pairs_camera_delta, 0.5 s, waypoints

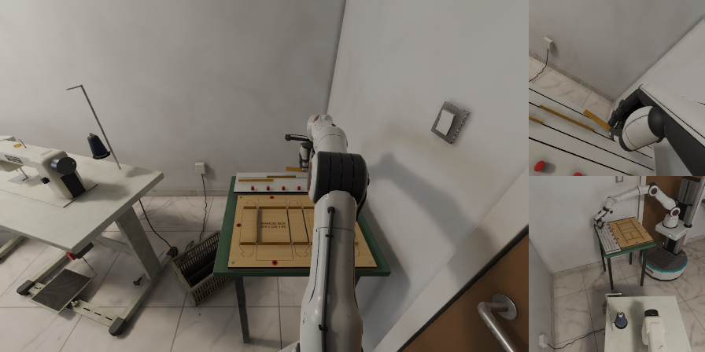R 190 -43 1050, -1 82 58, 11 -57 81, 0, tips 22 58 175, 33 77 177, 9 76 177, -15 60 80, -31 60 72. Base. Head -23 36. Camera 1473, 0 -81 -59

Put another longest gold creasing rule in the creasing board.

position x=-13 y=+69 z=-93 rotation rx=-0.7 ry=+27.1 rz=+17.8 thumb thumb_x=+1 thumb_y=+13 thumb_z=-5 index index_x=-1 index_y=-5 index_z=-2 middle middle_x=-1 middle_y=-7 middle_z=-4 ring ring_x=+0 ring_y=+0 ring_z=+0 little little_x=+1 little_y=+0 little_z=+0 | base forward=+0 left=+0 turn_left=+0.0
